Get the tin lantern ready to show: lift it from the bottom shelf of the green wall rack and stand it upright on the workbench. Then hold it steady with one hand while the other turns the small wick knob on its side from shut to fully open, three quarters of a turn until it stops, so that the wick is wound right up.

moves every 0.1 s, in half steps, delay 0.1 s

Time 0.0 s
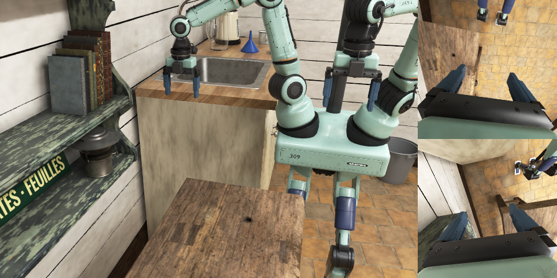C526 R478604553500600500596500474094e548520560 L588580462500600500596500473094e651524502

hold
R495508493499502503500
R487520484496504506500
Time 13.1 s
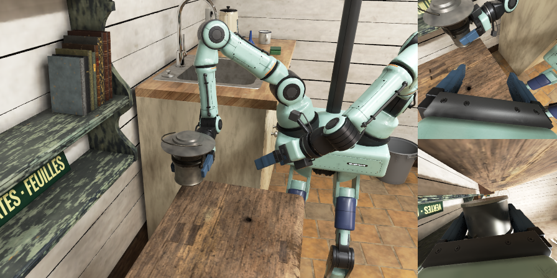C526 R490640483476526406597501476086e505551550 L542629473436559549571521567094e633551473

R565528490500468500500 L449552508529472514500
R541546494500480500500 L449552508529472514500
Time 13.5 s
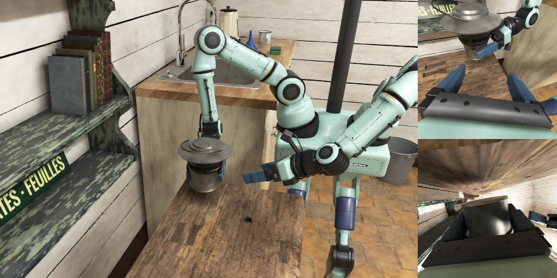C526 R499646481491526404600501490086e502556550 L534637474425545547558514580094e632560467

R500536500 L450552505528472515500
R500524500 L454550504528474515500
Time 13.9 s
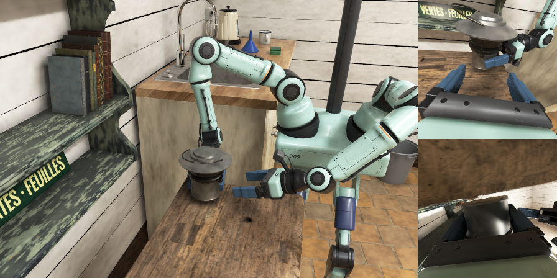C526 R499653481491526404600501491086e498564550 L524647475414531540543503590094e632578460

L486514502
L496506500503496501500
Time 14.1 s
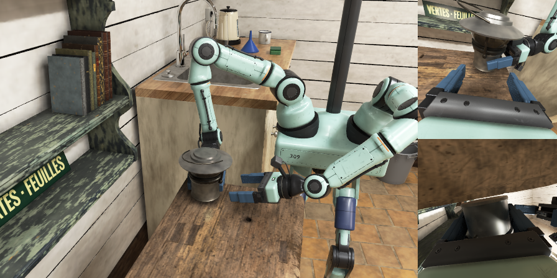C526 R499653481491526404600501491086e498564550 L522649476411526537539500592094e632587458

hold
hold
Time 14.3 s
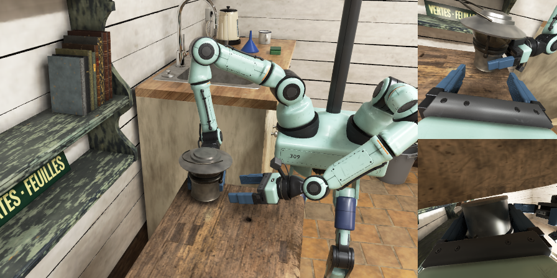C526 R499653481491526404600501491086e498564550 L522650475411526537538500593094e632587458

hold
R500500500
R500504500
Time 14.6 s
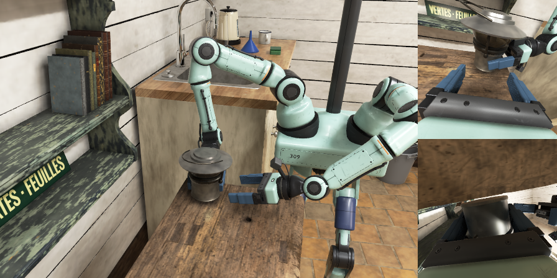C526 R499653481491526404600501491086e498564550 L522650475411526537538500593094e632587458

R500510500
R500512500
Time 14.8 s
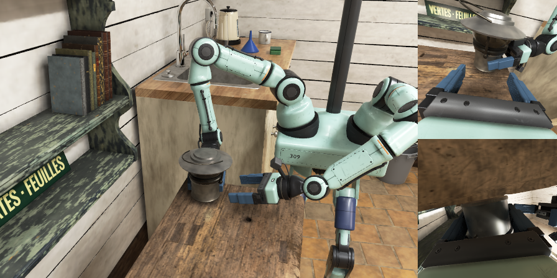C526 R499654481491526404600501491086e498565550 L522650475411526537538500593094e632587458

R501512502
R501512502
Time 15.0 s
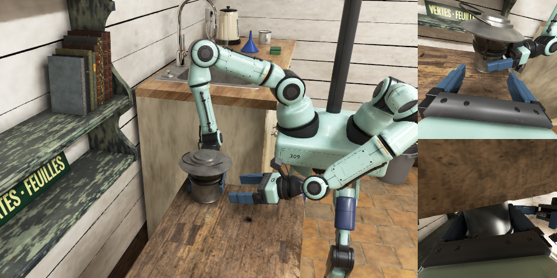C526 R499655481491526404600500491086e497566549 L522650475411526537538500593094e632587458

R500498500
hold
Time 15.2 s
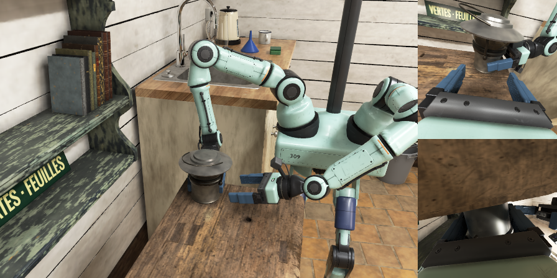C526 R499655481491525404600500491086e497566549 L522649475411526537538500593094e632587458

hold
hold
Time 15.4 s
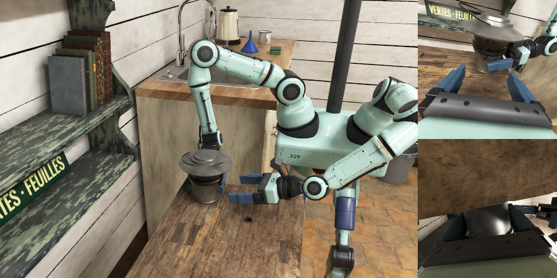C526 R499655481491525404600500491086e497566549 L522650475411526537538500593094e632587458

hold
hold
R501500502500500500510
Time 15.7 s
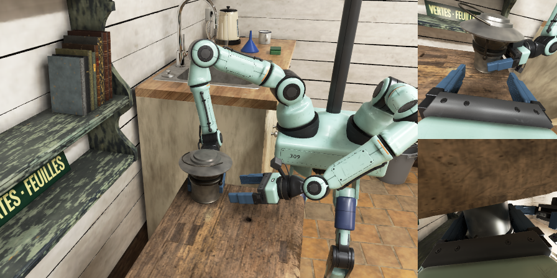C526 R499655481491526404600501491086e497566549 L522650475411526537538500593094e632587458

hold
hold
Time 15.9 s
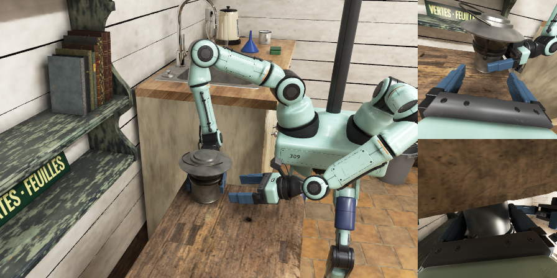C526 R499655481491525404600501491094e497566549 L522650475411526537538500593094e632587458

hold
hold
R501500508
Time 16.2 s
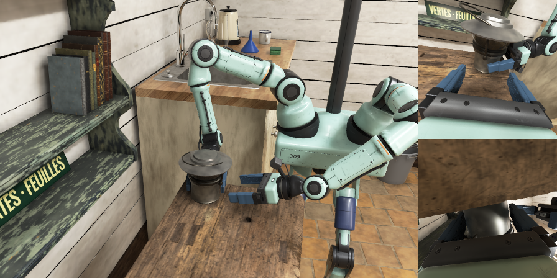C526 R499655481491526404600501491094e497566550 L522650475411526537538500593094e632587458

R501500517499498498500 L498500501
R501498534496492500500 L489504505
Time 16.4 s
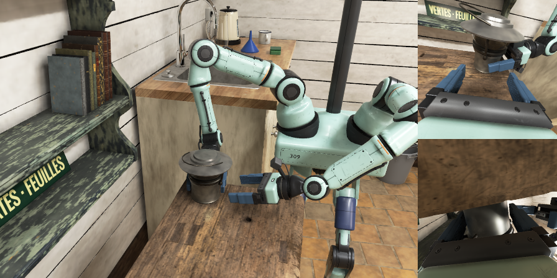C526 R499655483491526404600500491094e497566550 L522650475411526537538500593094e632587458

R500496548491486499500 L478510509
R497494555485478500500 L461520516
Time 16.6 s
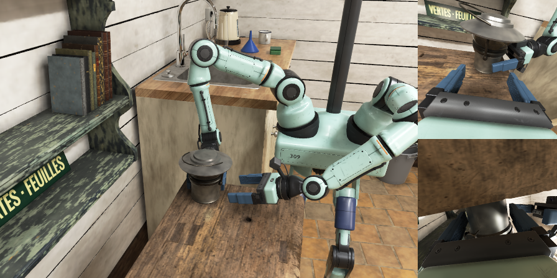C526 R500654485494524403600500494094e497566551 L521650476411526537538500593094e632587458

R493492552480470499494 L447524519
R487492547480466499500 L440522523
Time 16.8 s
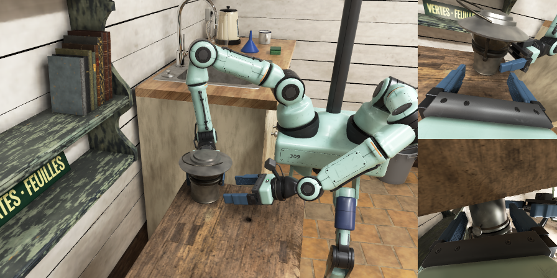C526 R499654491501519402600500501093e496567554 L517652477411526537538500592094e629589459

R484490539480464498483 L440516523
R481488534480464498500 L443510524
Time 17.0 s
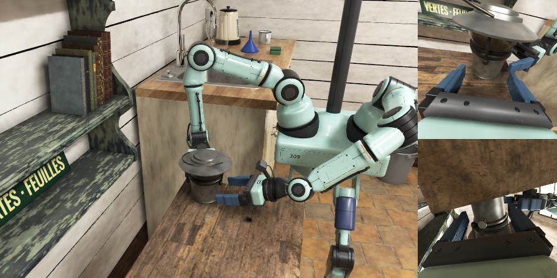C526 R498653495512513402599500512074e495570557 L511654479411526537538500592094e624592460

R479486528481468495490 L446504522
R482488520485474495500 L452500520
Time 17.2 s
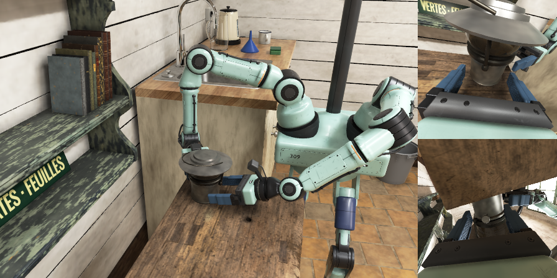C526 R496651498526505403597500526061e493575558 L505655482411526537538500592094e618595463

R486490514491482493475 L459500517
R494494507500490478500 L469500513
